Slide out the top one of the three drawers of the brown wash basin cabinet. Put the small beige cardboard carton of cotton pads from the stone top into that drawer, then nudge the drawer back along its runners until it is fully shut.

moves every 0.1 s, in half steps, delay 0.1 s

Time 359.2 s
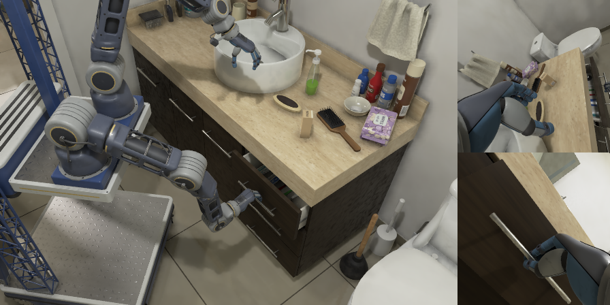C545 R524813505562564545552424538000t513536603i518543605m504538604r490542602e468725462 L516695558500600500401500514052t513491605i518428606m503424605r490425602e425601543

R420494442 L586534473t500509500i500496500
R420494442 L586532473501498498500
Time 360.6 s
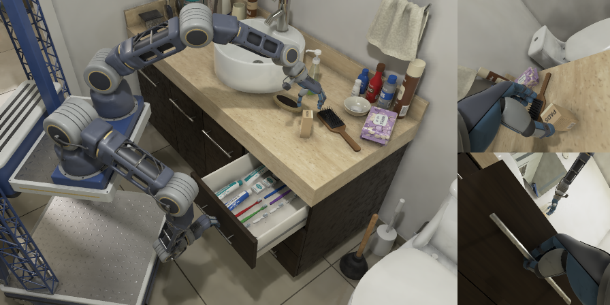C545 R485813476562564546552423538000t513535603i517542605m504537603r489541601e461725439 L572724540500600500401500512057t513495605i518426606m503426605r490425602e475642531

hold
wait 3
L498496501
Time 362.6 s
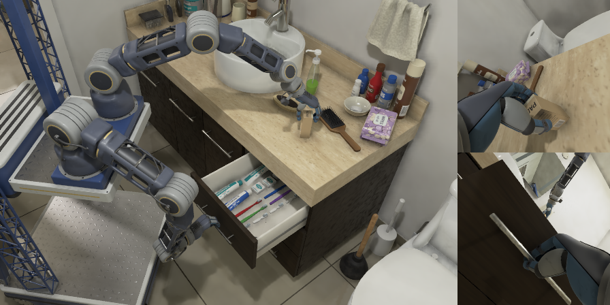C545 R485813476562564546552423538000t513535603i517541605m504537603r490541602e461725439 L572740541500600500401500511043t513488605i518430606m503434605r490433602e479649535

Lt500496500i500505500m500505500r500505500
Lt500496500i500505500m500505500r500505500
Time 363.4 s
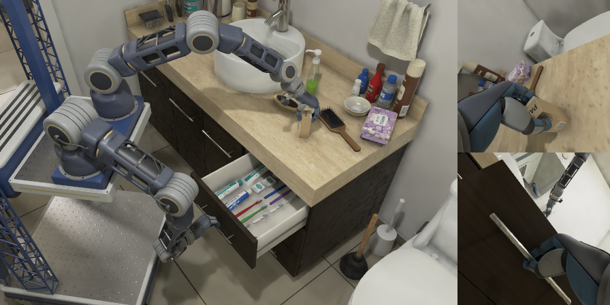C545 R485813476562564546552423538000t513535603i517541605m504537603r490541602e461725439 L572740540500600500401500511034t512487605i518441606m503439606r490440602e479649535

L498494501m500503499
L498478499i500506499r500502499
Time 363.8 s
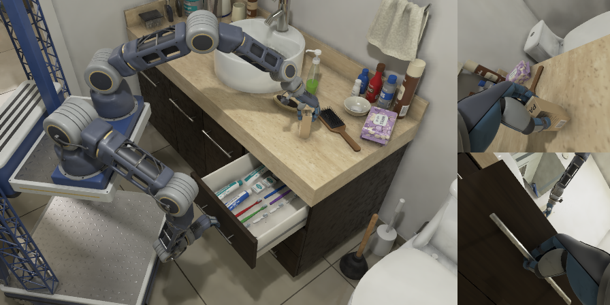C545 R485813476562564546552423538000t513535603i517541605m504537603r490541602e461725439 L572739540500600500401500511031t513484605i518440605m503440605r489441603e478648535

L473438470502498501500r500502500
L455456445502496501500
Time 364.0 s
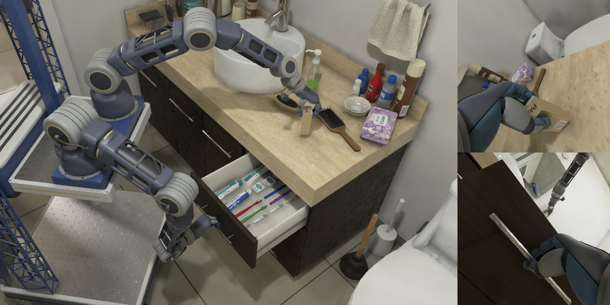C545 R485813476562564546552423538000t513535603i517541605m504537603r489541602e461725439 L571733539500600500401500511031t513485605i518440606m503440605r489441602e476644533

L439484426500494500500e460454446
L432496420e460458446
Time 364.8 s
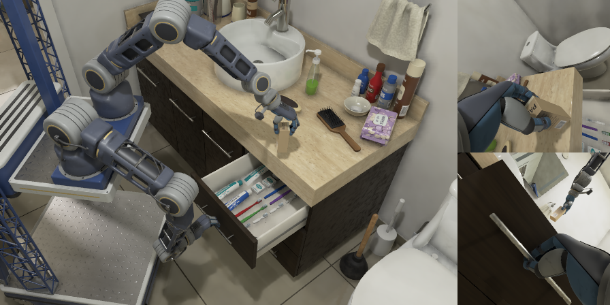C545 R485813476562564546552423538000t513535603i517541605m504537603r489541602e461725439 L545728507500600500400500503031t513485605i518441606m503440605r489441603e458627510

L443526419500494500500
L455548426500494500500
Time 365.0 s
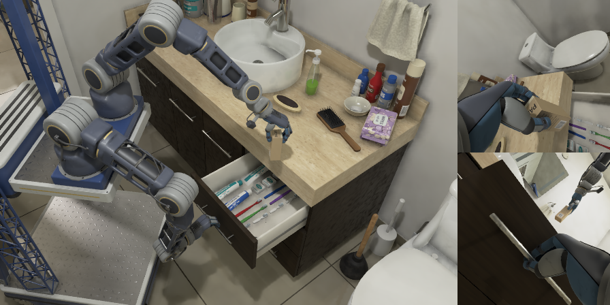C545 R485813476562564546552423538000t513535603i517541605m504537603r489541602e461725439 L538729498500600500400500501031t513485605i518441606m503440605r489441603e453626503

L471568437500492500500
L490586450500492500500
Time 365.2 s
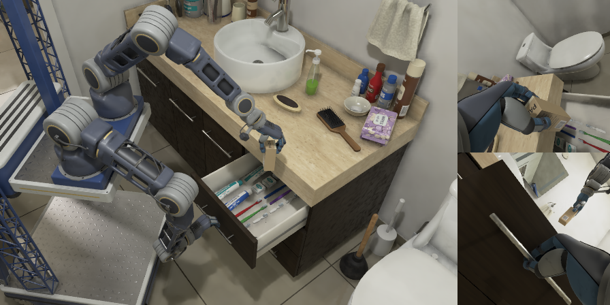C545 R485813476562564546552423538000t513535603i517541605m504537603r489541602e461725439 L533734489500600500400500499031t513485605i518441606m503440605r489441603e450629496

L503594464500492500500
L510598476500492500500
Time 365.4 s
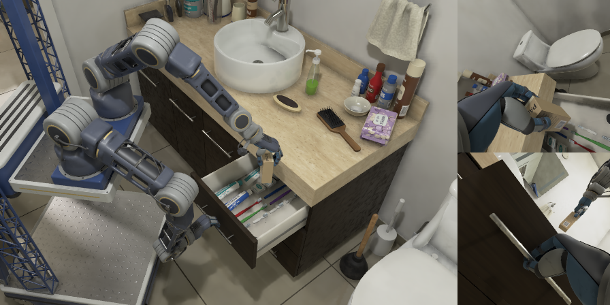C545 R485813476562564546552423538000t513535603i517541605m504537603r489541602e461725439 L532743483500600500400500496031t513485605i518441606m503440605r489441603e452635490

Rt506532480m501492494r501498500 L511598480500494500500
L512598485500496500500
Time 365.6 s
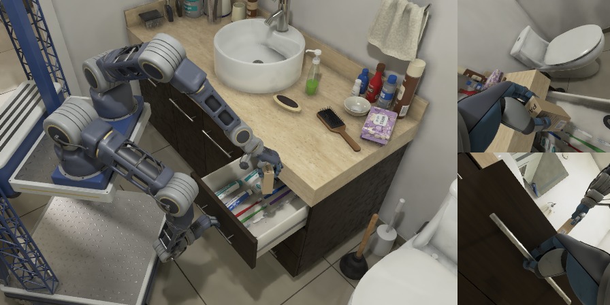C545 R485813476562564546552423538000t513535603i517541605m504537603r489541602e461725439 L533754480500600500400500492031t513485605i518441606m503440605r489441603e456644486

L509598488500496500500
L506596491e538580504
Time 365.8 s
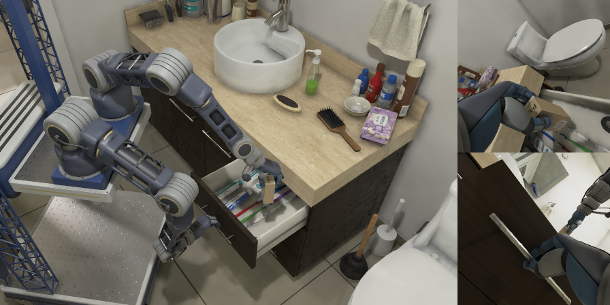C545 R485813476562564546552423538000t513535603i517541605m504537603r490541602e461725439 L535765479500600500400500491031t513485605i518441606m503440605r489441603e460653484

L503594495e538578512
L503590497
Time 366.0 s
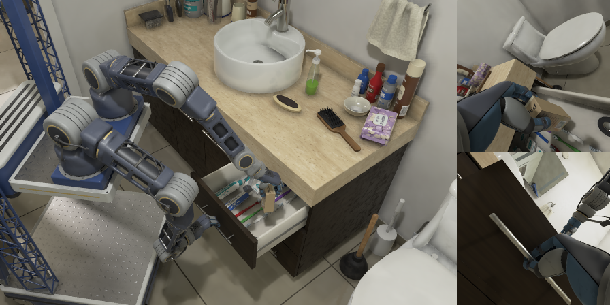C545 R485813476562564546552423538000t513535603i517541605m504536602r490541602e461725439 L535776478499600500401499490031t513485605i518441606m503440605r489441603e463662484

L499586498
L499566502
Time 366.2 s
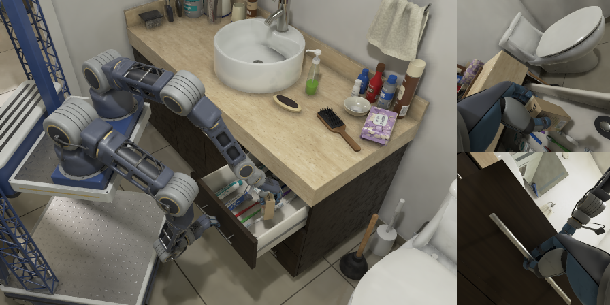C545 R485813476562564546552423538000t513535603i517541605m504536602r490541602e461725439 L536786477499600500401500489031t513485605i518441606m503440605r489441603e467671484

L500544500
L498520499m500502500r501503499
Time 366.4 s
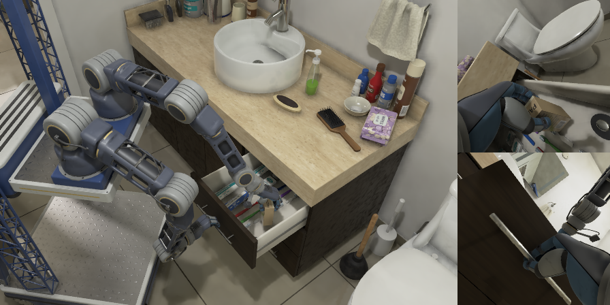C545 R485813476562564546552423538000t513535603i517541605m504536602r490541602e461725439 L536794477499600500401500489031t513485605i518441606m503440605r489441603e468678485

hold
L499498502
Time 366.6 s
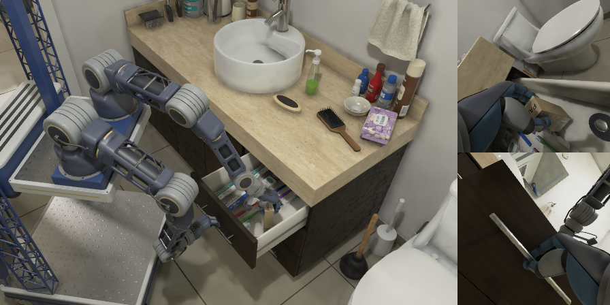C545 R485813476562564546552423538000t513535603i517541605m504536602r490541602e461725439 L536797477500600500401500490031t513485605i518441606m503440605r489441603e469680485

hold
L498500501
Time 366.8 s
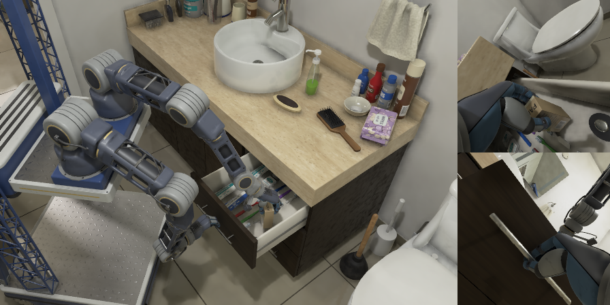C545 R485813476562564546552423538000t513535603i517541605m504536602r490541602e461725439 L536797477500600500401500490031t514485605i518441606m503440605r490442602e469680485

L498510499
L500524500
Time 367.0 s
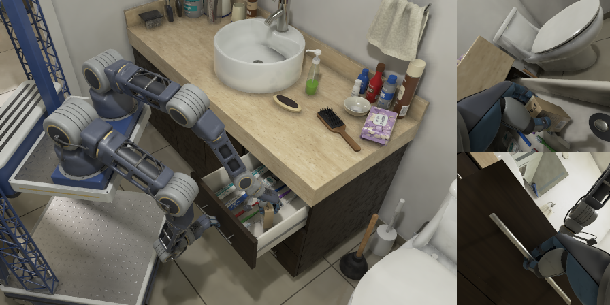C545 R485813476562564546552423538000t513535603i517541605m504536602r490541602e461725439 L536798477500600500401500490031t514485605i518441606m503440605r490442602e469681485

L499534502
L498538501
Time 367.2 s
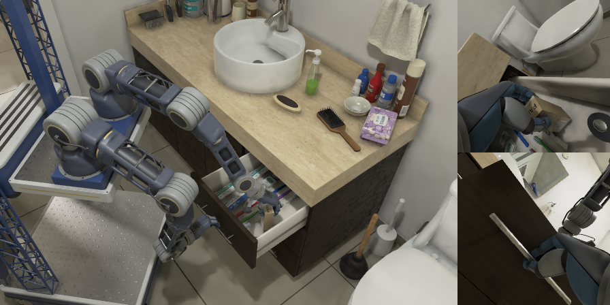C545 R485813476562564546552423538000t513535603i517541605m504536602r490541602e461725439 L536801477500600500401500490031t514485605i518441606m503440605r490442602e469683485

L498530499499498498500
Rr500497499 L498522499
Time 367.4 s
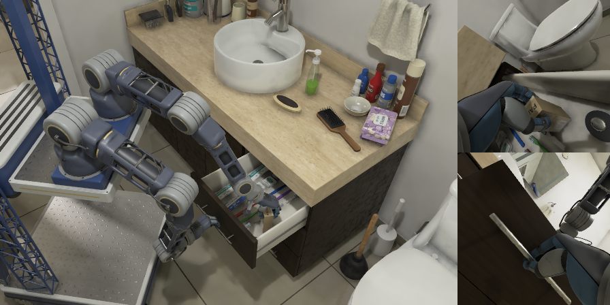C545 R485813476562564546552423538000t513535603i517541605m504536602r490541602e461725439 L536806477500600500401500489031t514485605i518441606m503440605r490442602e469688485

L499510502500500500500
hold
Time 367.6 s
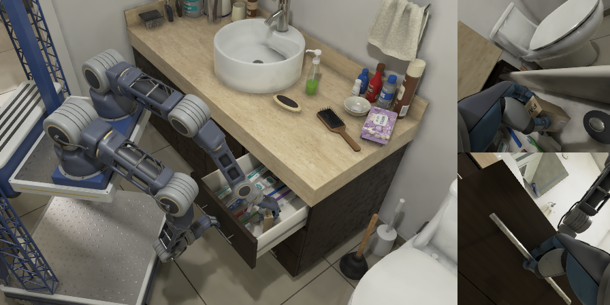C545 R485813476562564546552423538000t513535603i517541605m504536602r490540603e461725439 L536808477500600500401500489031t514485605i518441606m503441605r490442602e469690486

L498500501
hold
Lt500493499i499504499r500501500
Lt500498500i500501500m500501500
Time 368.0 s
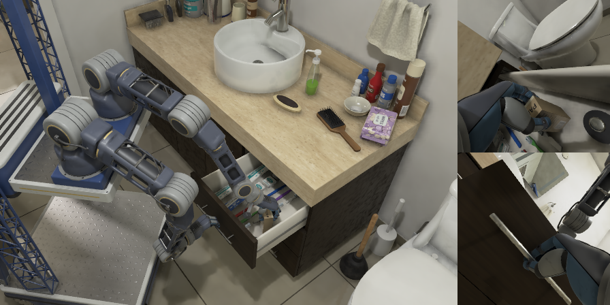C545 R485813476562564546552423538000t513535603i517541605m504536602r489540603e461725439 L536808477500600500401500489032t514486605i518440606m503441605r490442602e469691486

Lt500501500i500499500m500499500r500499500
Lt500503500i500497500m500496500r500497500
Lt500505500i500495500m500494500r500494500
Li500492500m500494500r500492500
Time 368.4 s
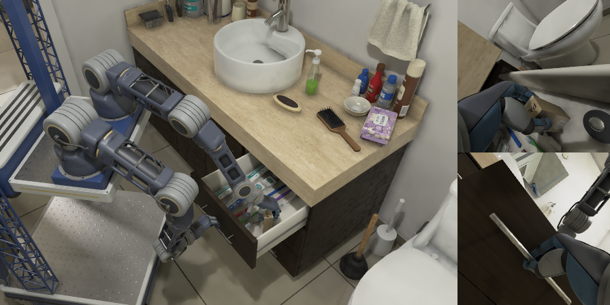C545 R485813476562564546552423538000t513535603i517541605m504536602r489540603e461725439 L536808477500600500401500489036t514487605i518439606m503438605r490440602e469691486

Lt499501500i500495500
hold
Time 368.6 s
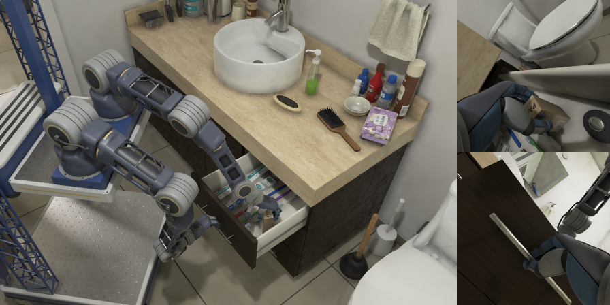C545 R485813476562564546552423538000t513535603i517541605m504536602r489540603e461725439 L536808477500600500401500489043t513490605i518434606m503435605r490435602e469691486

L500494500t499503500i500496500m500495500r500494500
L500482500m500495500
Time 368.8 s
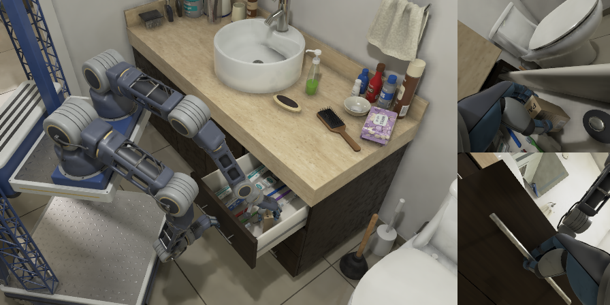C545 R485813476562564546552423538000t513535603i517541605m504536602r489540603e461725439 L536808477500600500401500489043t513489605i518433606m503433605r490433602e469691486

L498462501
L498436501
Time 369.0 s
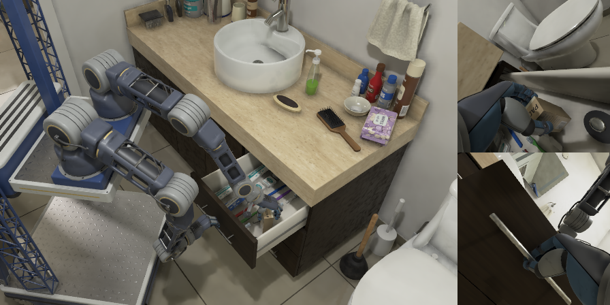C545 R485813476562564546552423538000t513535603i517541605m504536602r489540603e461725439 L536806477500600500401500489049t512492605i518430606m503430605r490429602e469690485

L496416499
L495402497
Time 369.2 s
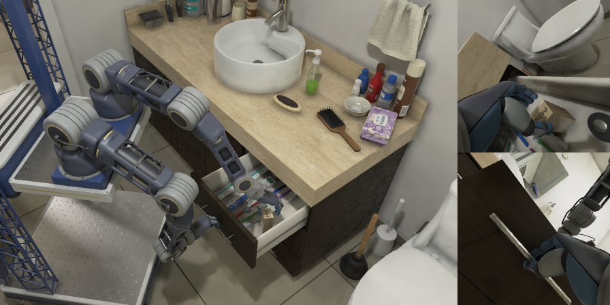C545 R485813476562564546552423538000t513535603i517541605m504536602r489540603e461725439 L536798477500600500401500489051t512493605i518429606m503429605r490428602e469683486

L491394496
L489394495
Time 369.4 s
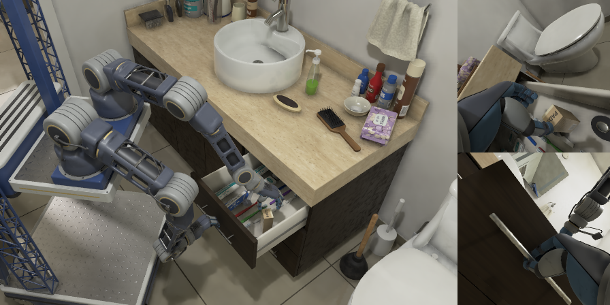C545 R485813476562564546552423538000t513535603i517541605m504536602r489540603e461725439 L535787476500600500401500489051t512493605i518429606m503429605r490428602e467674485

L489402495
L492424498
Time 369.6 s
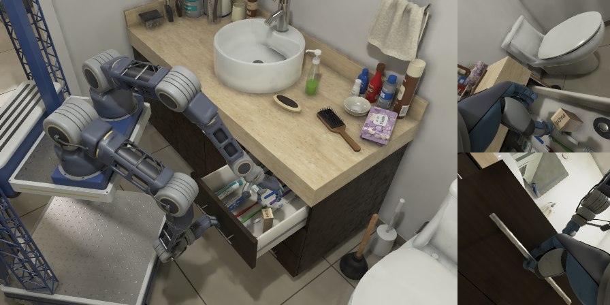C545 R485813476562564546552423538000t513535603i517541605m504536602r489540603e461725439 L534776476500600500401500489051t512493605i518429606m503429605r490428602e464664483

L494448498
L496472499
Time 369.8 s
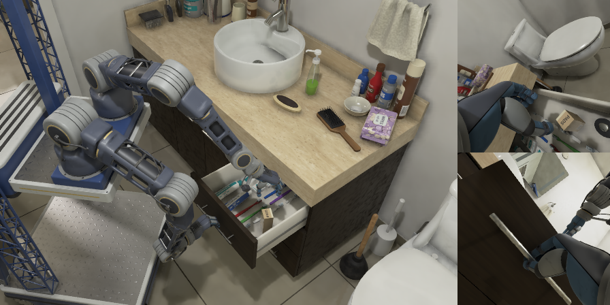C545 R485813476562564546552423538000t513535603i517541605m504536602r489540603e461725439 L534769475500600500401500489051t512493605i518429606m503429605r490428602e459658481

hold
hold
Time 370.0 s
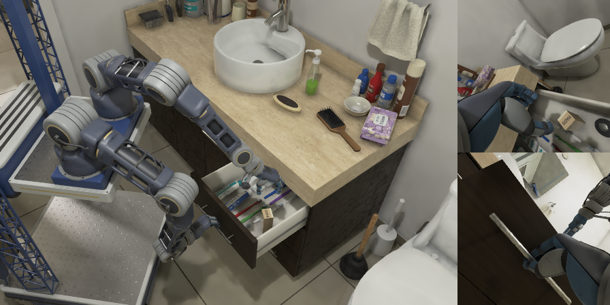C545 R485813476562564546552423538000t513535603i517541605m504536602r489540603e461725439 L533766475500600500401500489051t512493605i518429606m503429605r490428602e457656479

hold
hold
R505494505 L489484512
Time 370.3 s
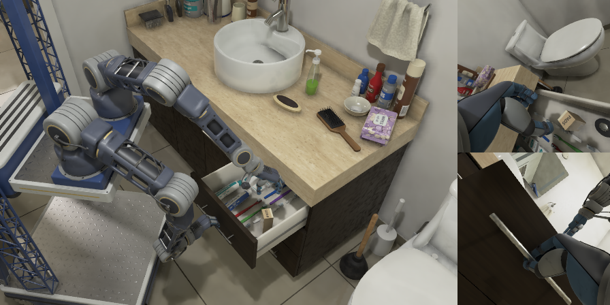C545 R485813476562564546552423538000t513535603i517541605m504536602r489540603e461725439 L533767475500600500401500489051t512493605i518429606m503429605r490428602e457656479

R515494512 L479466524
R529494522t506532481m500496498r500498499 L468446535
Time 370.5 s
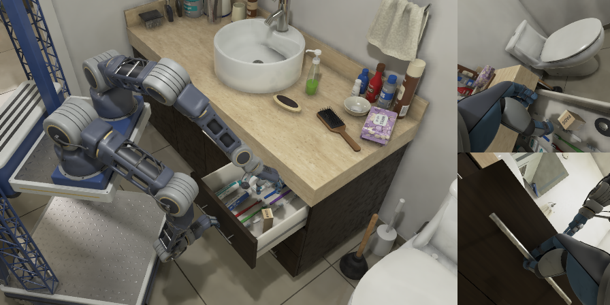C545 R485814476562564546552423538000t513535603i517541605m504536602r490539602e461725439 L532766476500600500401500489051t512493605i518429606m503429605r490428602e457654481

R541492532 L458434543
R555492541 L454426548
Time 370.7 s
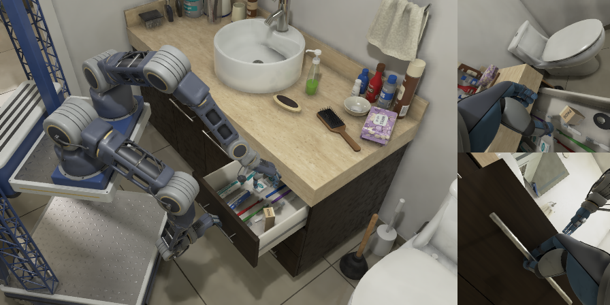C545 R488814478562564545552423538000t513535603i517541605m504535602r490539602e462725440 L529760479500600500401500489051t512493605i518429606m503429605r490428602e457646486

R565494550 L454426550
R574492557 L454428550
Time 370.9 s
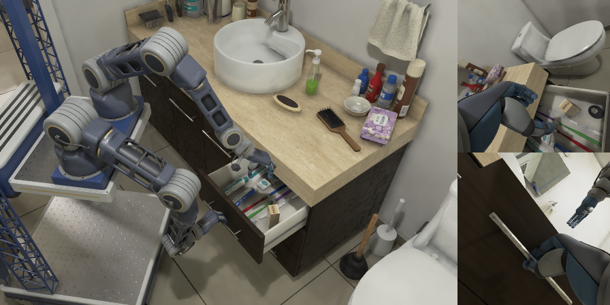C545 R493814482562564545552423538000t514535603i517541605m505536602r489539602e463724443 L525752484500600500401500489051t512493605i518429606m503429605r490428602e455637492

R580492558 L457432547e464432549
R581494561 L466446536
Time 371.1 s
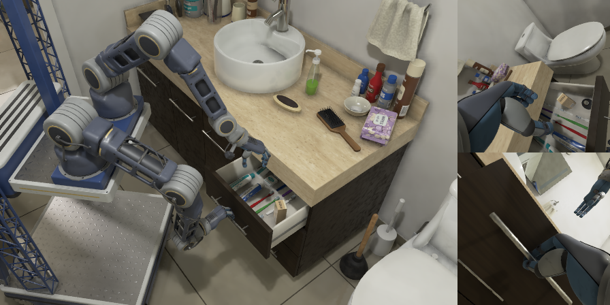C545 R501814488562564546552423538000t514535603i517541605m505536602r489539602e465724446 L520744490500600500401500489051t512493605i518429606m503429605r490428602e452628498

R581494561 L476462527
R579492560 L486480513
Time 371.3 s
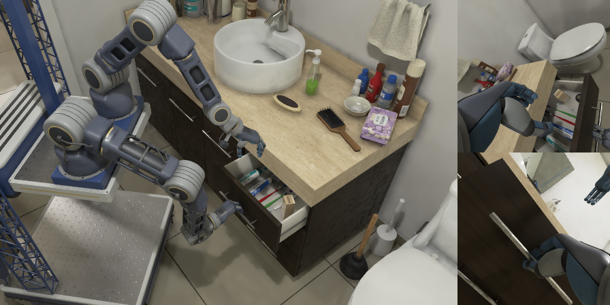C545 R510814494562564546552423538000t514535603i517541605m505536602r489539602e466724451 L516738494500600500401500489051t512493605i518429606m503429605r490428602e448622502

R578492558 L495492505
R576492555
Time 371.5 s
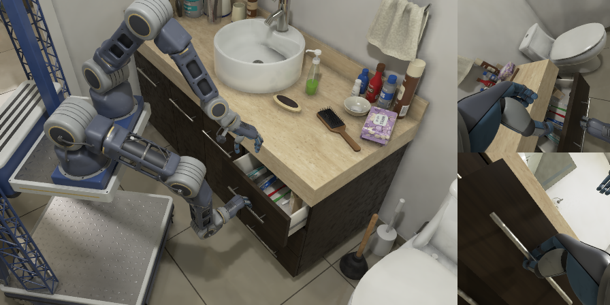C545 R518814500562564546552423538000t514535603i517541605m505536602r489538602e467724456 L514736496500600500401500489051t512493605i518429606m503429605r490428602e446620504

R571492552
R559492544
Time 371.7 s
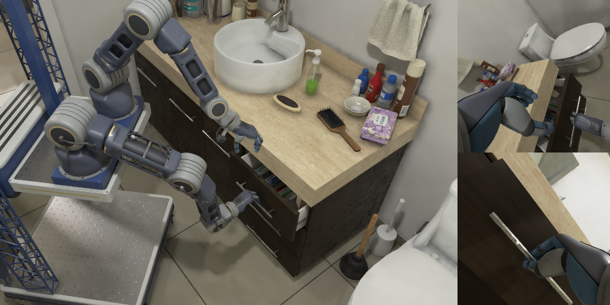C545 R526814506562564546552423538000t514535603i517541605m505536602r489538602e467726461 L514736496500600500401500489051t512493605i518429606m503429605r490428602e446620504

R547492535
R533492523
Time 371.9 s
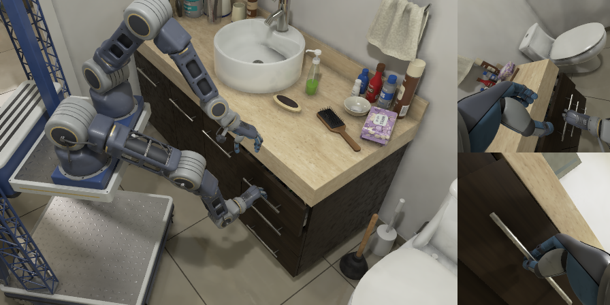C545 R533814511562564546552423538000t514535603i517541605m505536602r489539602e466728465 L514736496500600500401500489051t512493605i518429606m503429605r490428602e446620504

R523492516
R509494506
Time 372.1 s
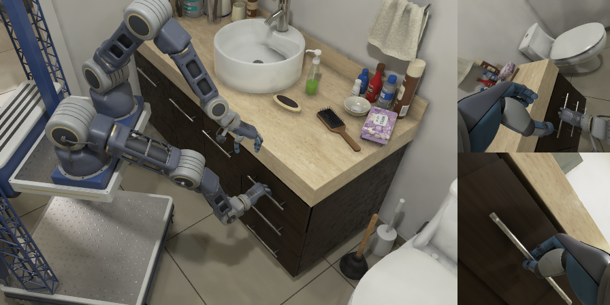C545 R537813514562564546552423538000t514535603i517541605m505536602r489539602e466730468 L514736496500600500401500489051t512493605i518429606m503429605r490428602e446620504

R502492501t505532480r501495498
Rr501496498
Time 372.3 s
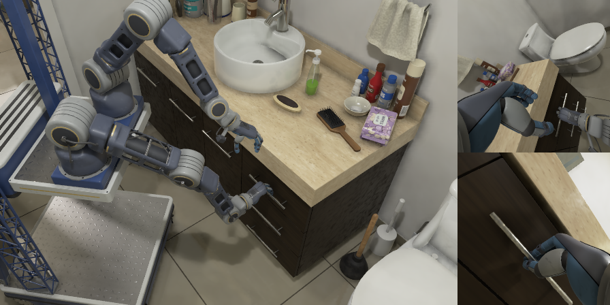C545 R538814515562564546552423538000t513535603i517540605m505535602r489537601e465731469 L514736496500600500401500489051t512493605i518429606m503429605r490428602e446620504

hold
Rt503525487i498484492r501498499
R500492500t501509497i499494498m499499500r500499500
Rt500499500i500501500m500501500r500501500
R499492498t500497500i500505501m501504501r499504500
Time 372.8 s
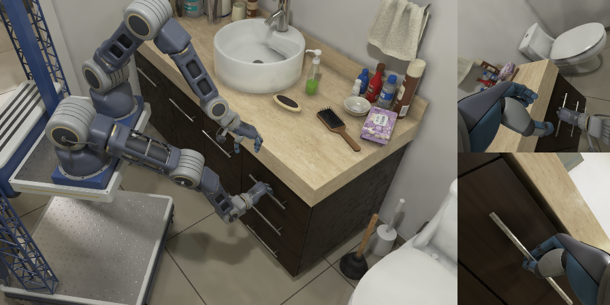C545 R538813515562564546552423538000t514534604i518541605m505535602r490537601e466730469 L514736496500600500401500489051t512493605i518429606m503429605r490428602e446620504

R495494497t500497499i500507500m502506500r499506500
R491498494t499485500i501519500m503521503r499523501
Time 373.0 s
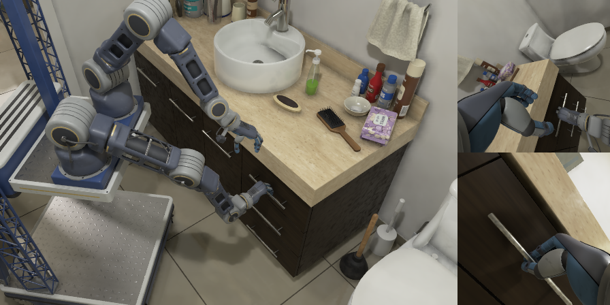C545 R538813515562564546552423538000t514530604i517542605m505536602r489538601e466730469 L514736496500600500401500489051t512493605i518429606m503429605r490428602e446620504

R489498493t499482499i501521499m502522503r499522501
R489498493t499485500i500516500m499517502r501514500
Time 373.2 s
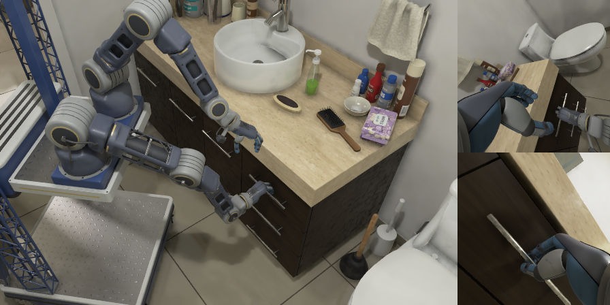C545 R538812515562564545552423538005t514527604i517546605m507543603r488544602e466729468 L514736496500600500401500489051t512493605i518429606m503429605r490428602e446620504

R489496493t500495500m498509500r501508500
R486490492t500501500m497504500r501504500
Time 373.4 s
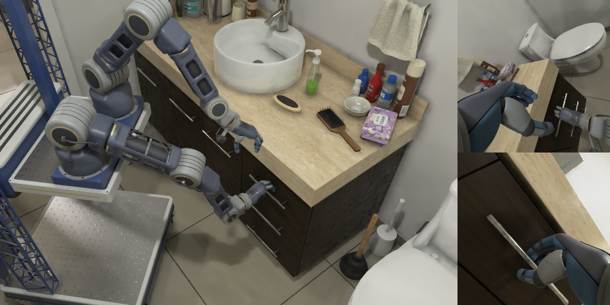C545 R537812514562564545552423538032t513514604i518560605m507558605r488559602e466728468 L514736496500600500401500489051t512493605i518429606m503429605r490428602e446620504

R479480486
R469466477t500502500m498502500
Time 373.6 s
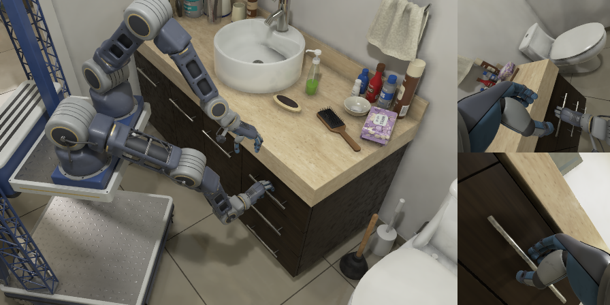C545 R536812513562564545552423538035t513514604i518562605m505561605r489561602e467727467 L514736496500600500401500489051t512493605i518429606m503429605r490428602e446620504

R458456470497500503500
R450448464493500511500
